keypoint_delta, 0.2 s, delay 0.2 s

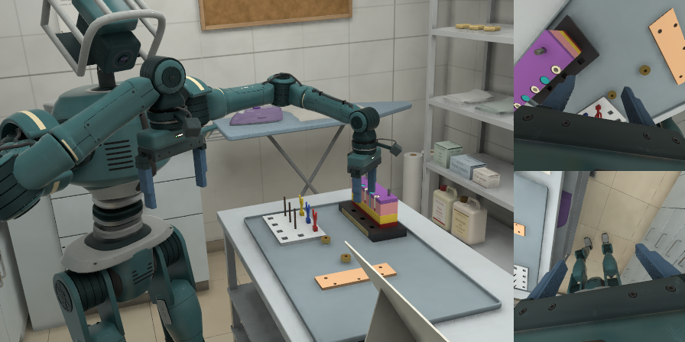R -167 343 898, 0 100 0, -65 0 -76, 110. L 263 567 1374, 0 100 1, -61 1 -79, 75. Base. Camera 1573, -2 33 94, 100 6 0

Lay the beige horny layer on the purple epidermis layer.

R500500500 L466555395542499482457500519 B500500500
